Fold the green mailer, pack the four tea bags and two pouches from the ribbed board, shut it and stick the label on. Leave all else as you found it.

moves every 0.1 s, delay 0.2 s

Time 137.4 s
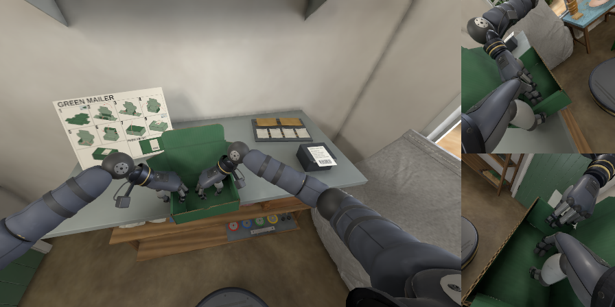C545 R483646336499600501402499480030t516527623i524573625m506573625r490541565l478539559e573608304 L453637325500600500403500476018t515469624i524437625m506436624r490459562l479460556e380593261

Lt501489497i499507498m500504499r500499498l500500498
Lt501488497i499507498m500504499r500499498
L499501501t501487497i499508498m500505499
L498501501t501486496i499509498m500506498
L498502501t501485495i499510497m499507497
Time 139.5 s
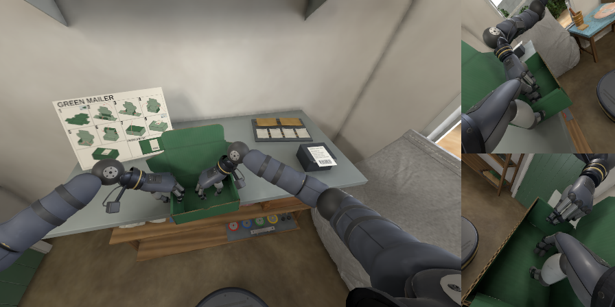C545 R483646336499600500402499480030t516528623i524573625m506573625r490541565l478539559e573608304 L452636324516599503404517476012t515465623i523438625m507438625r490458557l479459552e377594254

hold
hold
L500500502499503506500
L500504502498506512500
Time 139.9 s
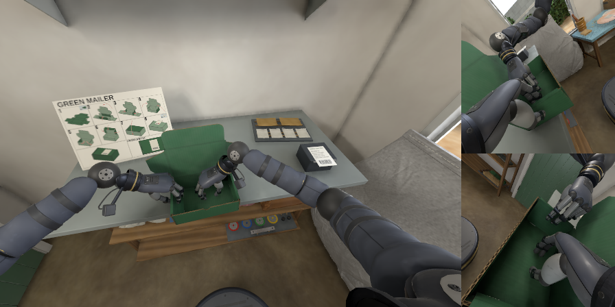C545 R483646336499600500402499480030t516528623i524573625m506573625r490541565l478539559e573608304 L452636324521598505405521477012t515466624i525439625m505439625r490457556l478458551e377594252

L500508502497506514500
L500513501497505514500
L498517501497504512500
L497521501497502510500t503468485i496516494m501512495r500500499
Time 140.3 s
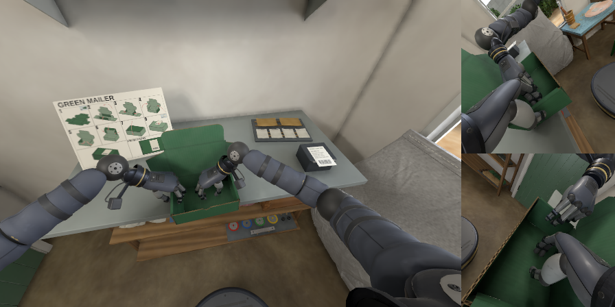C545 R482646336499600501402499480030t515528623i524573625m506573625r490541565l478539559e573609305 L452637325504600501401504484012t517467624i525440625m505441623r490457556l478458551e379593261

L495522500498501507500
hold
hold
L495516500498497501500t501475490i498512496m500509497
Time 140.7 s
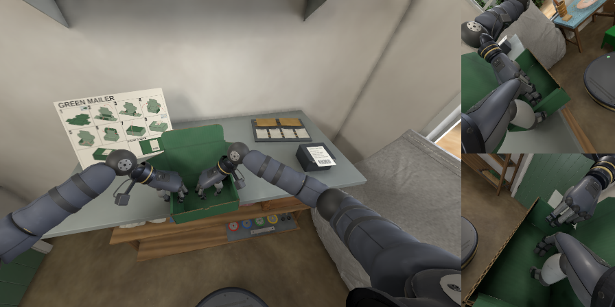C545 R482646336499600501402499480030t515528623i523573625m506573625r490541565l478539559e572609305 L452637326496600501401497486013t517468624i523441624m506441623r490457556l478458551e381593264

L497511500498494499500t500491498i500504499m500503499
L498507501498493498500t500501500i500499500m500500499
L499503501499493498500t501502500i500498500m500498500
L500502501t501502500
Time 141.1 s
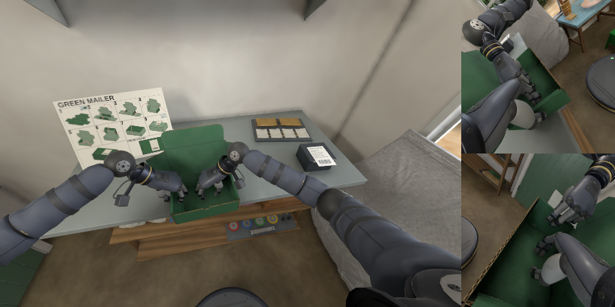C545 R483646336499600501402499480030t515528623i524573625m506573625r490541565l478539559e573609305 L452637325499600500402499480015t517469624i523439624m506440623r490457556l478458551e380593262

L500501501
hold
hold
hold
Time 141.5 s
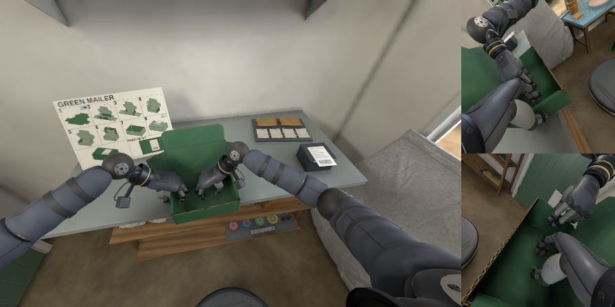C545 R483646336499600501402499480030t515528623i524573625m506573625r490541565l478539559e573608304 L453637325500600500403500476019t517471624i523438625m506438623r490457556l478458551e380593261

L498501501t498494500i500497501m500496502r500503510l501503509
L497501501
L497502501
Lt500495498i500504499m500503499
Lt501484494i499512497m499510496r500499498l500500498
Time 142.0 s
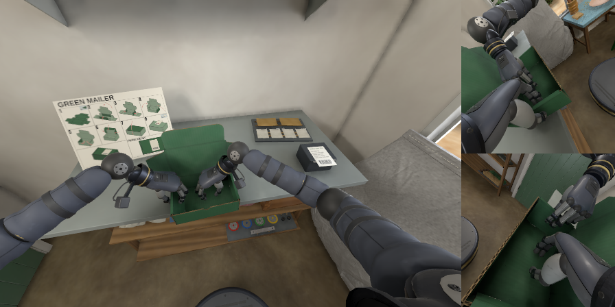C545 R483646336499600501402499480030t515528623i524573625m506573625r490541565l478539559e573609304 L452637325500600500403499476019t516467625i523434626m506434625r490460565l479461559e380592260

Lt503473488i498517494m499516493r500500497
Lt503471487i498517494m499516494r500500497l501500497
Li498517494m499515494r500500497l501499497
Lr500500497
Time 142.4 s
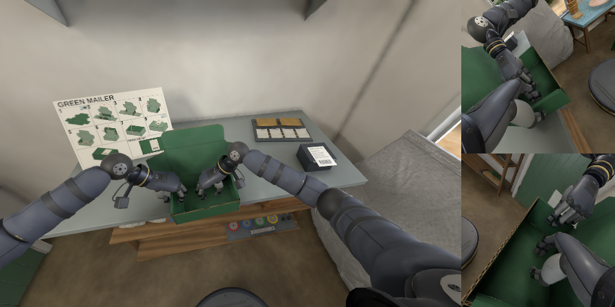C545 R483646336499600501402499480030t515528623i524573625m506573625r490541565l478539559e573609304 L452637325500600500403500476014t516465624i523437625m506436624r490460563l479461558e379593260

Lm500515493r500500497l500500498
Lt504471486r500500497l500500498
hold
L500501501500500500500r500499498l500499498
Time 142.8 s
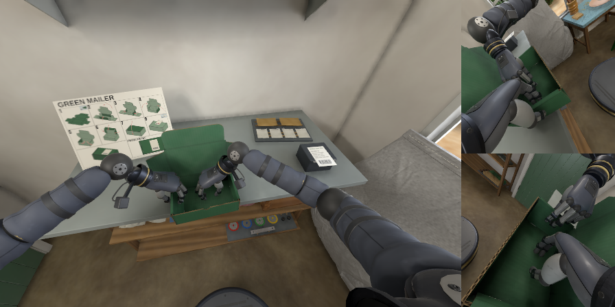C545 R483646336499600501402499480030t515528623i524573625m506573625r490541565l478539559e573609304 L452637325500600500403500476013t516465624i524437625m506437624r490460560l479460555e379593260

L499500501500500497500
L498499500501500494500
L498498500502500492500t503472487r499499499l500499499
L498496501502500492500
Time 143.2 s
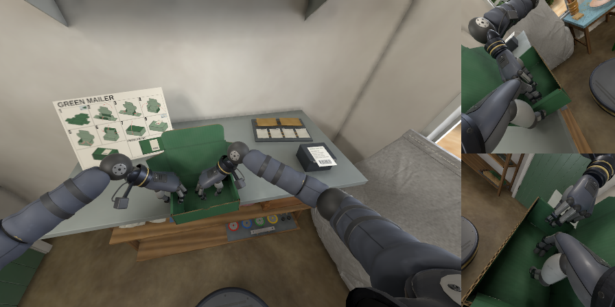C545 R483646336499600500402499480030t515528623i524573625m506573625r490541565l478539559e573608304 L452637325503600500403503476013t517464623i524437625m507437624r490459558l479459552e379593258

L499495501502500492500
L499494501502500492500t503472488i497517494m499516493r500499499l500499499
L500494501502500493500
L500494502502500494500
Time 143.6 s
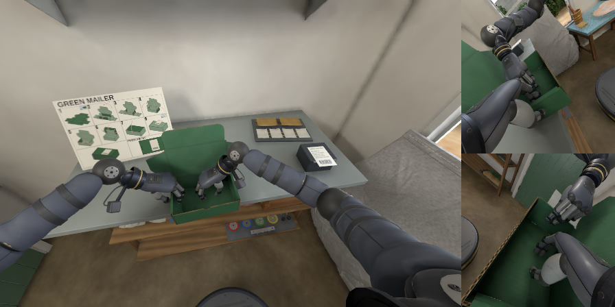C545 R483646336499600500402499480030t516527623i524572625m506572625r490541565l478539559e573608304 L451637324514599503404515476007t516462623i524440625m507440624r490458557l478458552e377594254

L500495502501500496500t504473487i497514494m498513494r500499500
hold
hold
L502501501499503506500
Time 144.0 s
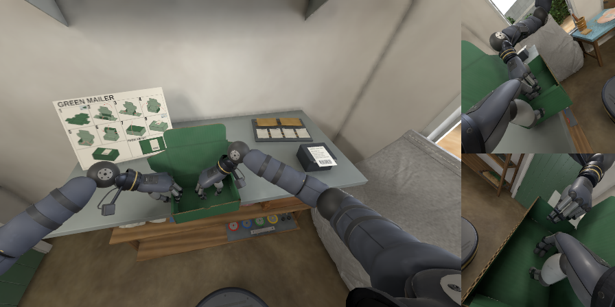C545 R483645336499600500402499480030t516526624i524572624m506572625r490541565l478539559e573608304 L451635324521598505405522476004t516461623i523442624m507442624r490457556l478458551e377595252

L503506502498506512500
L503509502497506514500
Ri500502501 L502510502497505514500e507495520
L501514501497504512500e506497516
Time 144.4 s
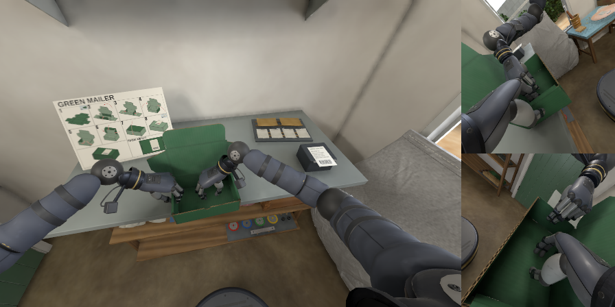C545 R483646336499600500402500480030t516527623i524572625m506572625r490541565l478539559e574608304 L451637325511599503402511482004t516461623i522442624m506443623r490457556l478458551e379594258

L501518501497502509500e506501511
Rt500493501 L500518501498501506500t502471485i499513495m499509495
hold
hold
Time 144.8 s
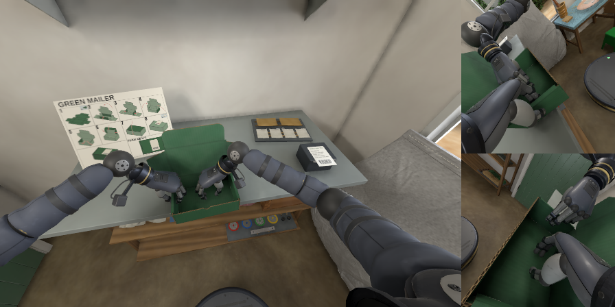C545 R483646336499600501402499480030t515527623i523572625m506573625r490541565l478539559e573609305 L451638326496600500401496486003t517462623i522443623m506445622r490457556l478458551e381592264

hold
R504497501499499499500 L498513500
R506483501499497499500 L499511500
R504471501500497500500t500496500m500501500r500499501l501500501 L499508500
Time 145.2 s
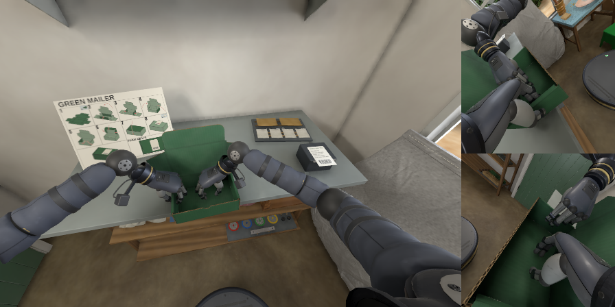C545 R483646336499600501402499480032t515525624i523573625m506573625r490541565l478539559e574608305 L451638326495600501401495486003t517462623i523443624m505444621r490457556l478458551e381592264

R503468502500497499500 L499506502
R502476506t500499500 L500506507
R501490507 L500506507
L499507503
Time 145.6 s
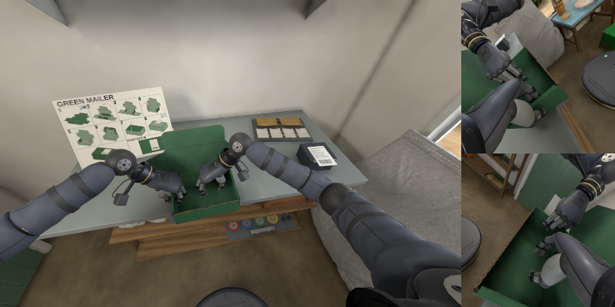C545 R485634336500600501403500476040t515519624i524574626m506574625r491540566l479539560e574603308 L452637325495600500401495486004t517462623i523442624m505444622r490457556l478458551e381592264

hold
L500500500500500500500
hold
hold
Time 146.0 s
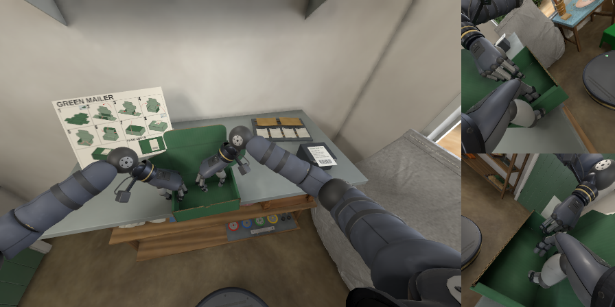C545 R485633337500600500403500476040t515519624i524574626m506574625r491540566l479539560e574603308 L452637327495600500401495487004t517462623i523442624m505444622r490457556l478458551e382592265

hold
hold
R502493505 L499504507
R504486512500501500500 L499507516499501501500
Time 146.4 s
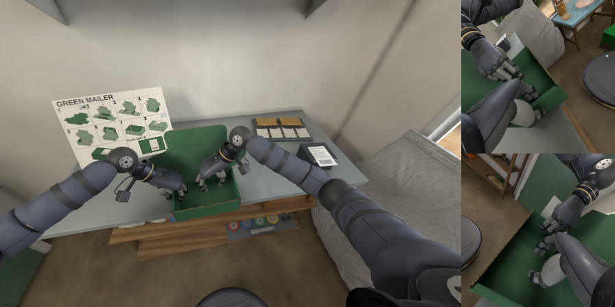C545 R485633337500600500403500476040t515519624i524574626m506574625r491540566l479539560e574603308 L452637326495600500401495487004t517461623i523442624m505443622r490457556l478458551e382592264

R505482519 L500507524
R504483524500502500500 L501506530500501501500
R503484528 L502506533500502500500
R502487530500501500500 L502506534t503471486m500510496
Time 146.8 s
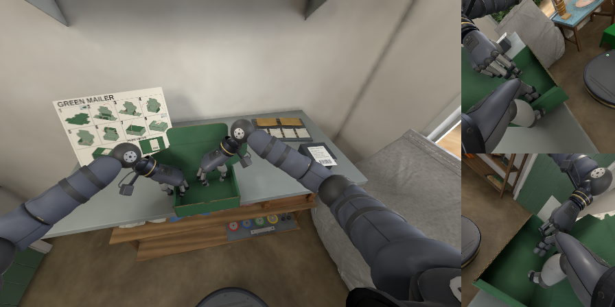C545 R487627343500600500403500477040t515519624i524574626m506574625r491540566l479539560e573599312 L452637334495600499401495488004t517461623i523443624m505443622r490457556l478458551e387592272

R502491531500502500500 L502506533500501501500
R504496533500502500500 L502506533500502501500
R504499534500502500500 L502507533
R503500533 L502507534500501501500
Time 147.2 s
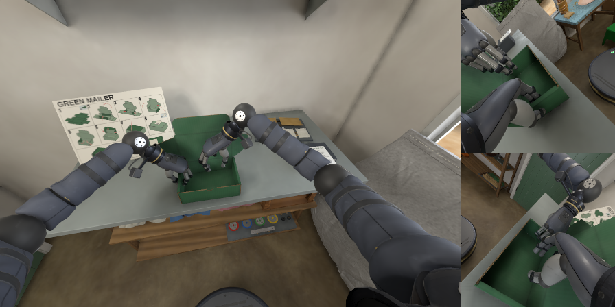C545 R488621355500600500402500479040t515519624i524574626m506574625r491540566l479539560e568593315 L454637348495600500401495490004t517461623i523442624m506443622r490457556l478458551e396591282

R503500533500502500500 L502506533500501501500
R503500531 L502507530500502501500
R502501520 L501507519
hold
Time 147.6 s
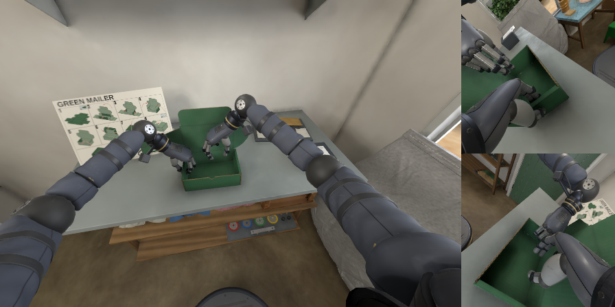C545 R490621369500600500402500482040t515519624i524574626m506574625r491540566l479539560e561587319 L455637361495600499400495493004t517461623i523442624m506443622r490457556l478458551e408588291

L498506502
hold
Lm499511495
hold
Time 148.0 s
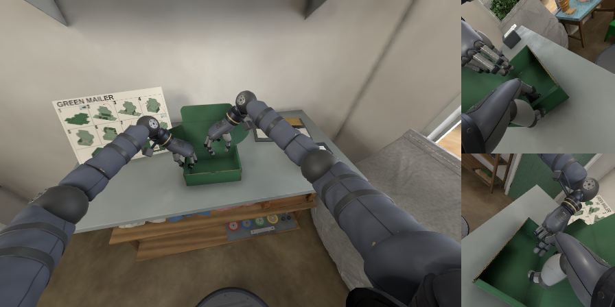C545 R490621372500600500402500482040t515519624i524574626m506574625r491540566l479539560e560586319 L455637365495600500400495494004t517461623i523442624m506443622r490457556l478458551e409588293

hold
R500501501
R501500500
hold
R500501501
hold
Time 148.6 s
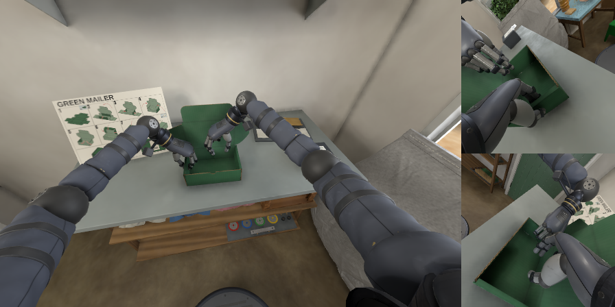C545 R491621372500600500402500482040t515519624i524574626m506574625r491540566l479539560e561587319 L455637365495600500400495494004t517461623i523442624m505443622r490457556l478458551e409588293

hold
L500501501500500500500
hold
hold
hold
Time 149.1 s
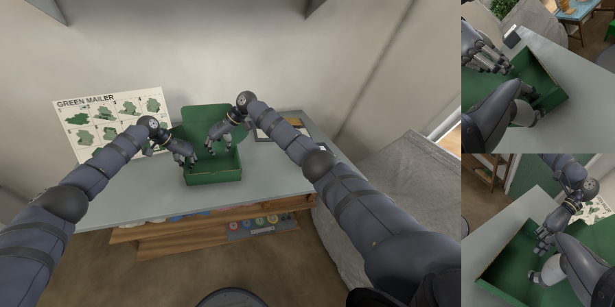C545 R491621372500600500402500482040t515519624i524574626m506574625r491540566l479539560e561587319 L455637364495600500400495494004t517461623i523442624m505443622r490457556l478458551e409587292

L500500500
hold
hold
hold
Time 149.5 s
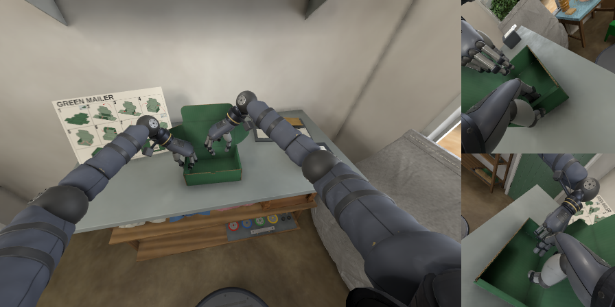C545 R491621372500600500402500482040t515519624i524574626m506574625r491540566l479539560e561586319 L455637364495600500400495494004t517461623i523442624m505443622r490457556l478458551e409587292

hold
R505501499500501500500 Lt502484494i499507497m500507497
R510502498500502500500 Lt500498500i500501500m500501500
R513502498500502500500 Lt500501500i500499500m500499500
R514503498500502500500 L500497500t500502499i500497500m500497500
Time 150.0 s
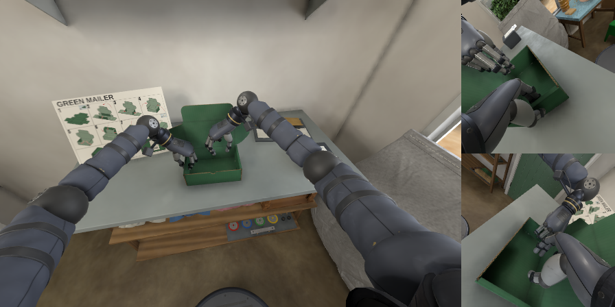C545 R493621371500600500401500483040t515519624i524574626m506574625r491540566l479539560e563587318 L455637364495600500400495494005t517462624i523442624m505443623r490457556l478458551e409587292

R514503497500502500500 L500483499500501498500t500503499i500496500m500496500
R515503497500502500500 L503469498500502496500t500509500i500492500m500492501r500501502l500501501
R513502497499502500500 L516466500500497496500t499515501i500487501m500486502r500503503l500502503
R511503497499502500500 L527474502500492498500t499513501i501490501m501489502r500502506l501502506
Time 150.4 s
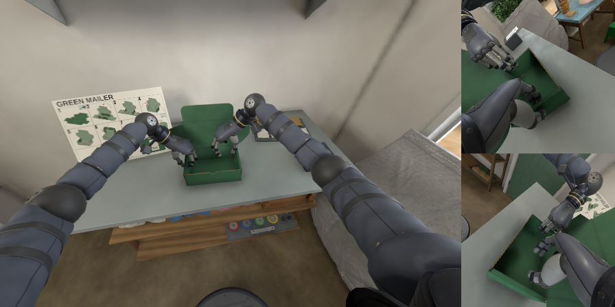C545 R499622370500600500401500486040t515519624i524574626m506574625r491540566l479539560e569590316 L456630364498600500400498495015t517467623i523437624m505438623r490457557l478458551e408585292

R506507499 L521492502500494499500m501493501r500501505l501501503
R502513500 L507508501i501498500r500501504l501502503
R499516500 L500516500t499502500r500501503l501501503
R499515500 L499515500i500499500r500500502
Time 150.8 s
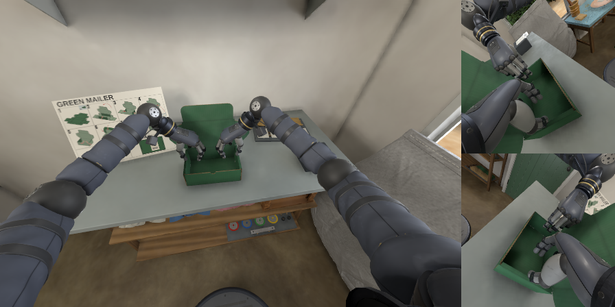C545 R501626370500600500401500488040t515519624i524574626m506574625r491540566l479539560e571592315 L463626365500600500401500488038t516480624i524427625m506426625r490460563l479460556e409585293

R500513500500500500500 L499512499r500500502
Ll500500501
L499512502r500500501
Rt502501501 Lt503501501l500500501
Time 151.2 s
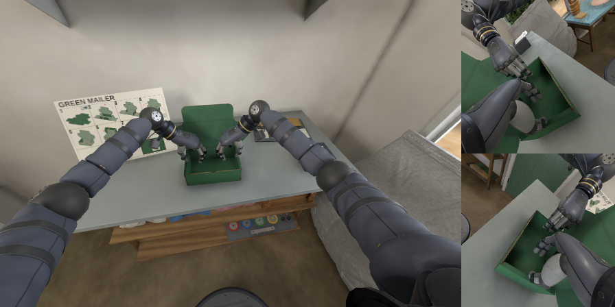C545 R501627371500600501401500488040t514519624i524574626m506574625r491540566l479539560e571593316 L464627366499600501401500488039t513480623i524426625m506426625r490460565l479461559e410586294

hold
hold
Lt503502501
Lt503502502
